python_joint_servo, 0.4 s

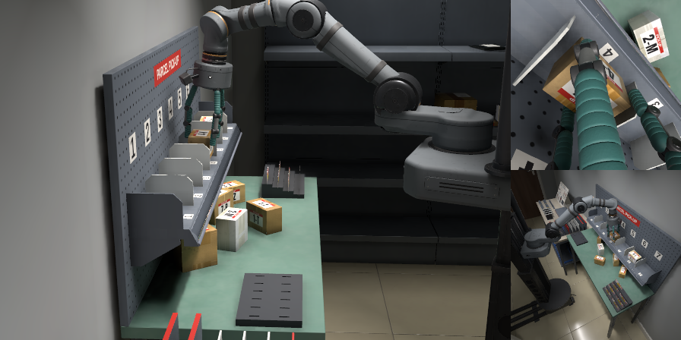R joints 1 -8 45 58 -22 83 51, 712 66 274, 12 4 -99, -92 -36 -13, 82. Torso joints 827. Camera -175 1602 706, 42 -86 -29, -90 -43 -1
arm.servo_j([0.023, -0.147, 0.778, 1.018, -0.383, 1.442, 0.895])
arm.gripper.move(0.082)
torso.move(0.827)

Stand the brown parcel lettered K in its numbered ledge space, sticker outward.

arm.servo_j([-0.004, -0.123, 0.875, 0.858, -0.425, 1.550, 0.860])
arm.gripper.move(0.078)
